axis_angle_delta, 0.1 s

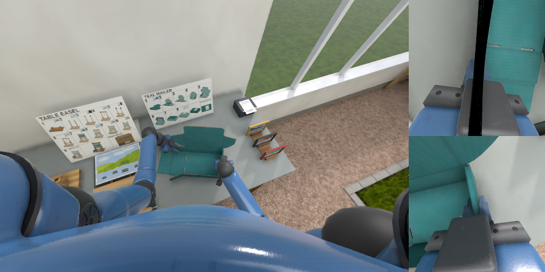R 425 -77 37, 50 -2 -86, -3 -100 0, 14. L 490 197 21, 4 -50 -86, -100 6 -8, 12. Base. Camera 93 4 887, 51 3 -86, 7 -100 0

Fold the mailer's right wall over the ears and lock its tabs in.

right position: 0.2 -0.1 -0.7; rotation: -0.45 0.32 -0.83 1.5; gripper: 0.6
left position: 0.0 -0.1 -0.5; rotation: -0.16 0.96 -0.25 0.2; gripper: 1.2
base: 0.0 0.0 0.0
